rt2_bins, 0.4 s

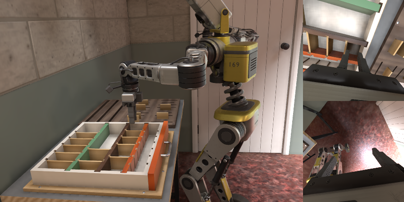R 270 -395 210, 0 0 -100, 0 -100 0, 110. L 220 462 75, 0 0 -100, 44 -90 0, 26. Base. Camera -431 1212 455, 57 -77 -30, -82 -58 -6

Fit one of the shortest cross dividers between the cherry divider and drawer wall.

0 128 128 128 128 128 128 0 172 77 129 128 128 128 195 128 128 128
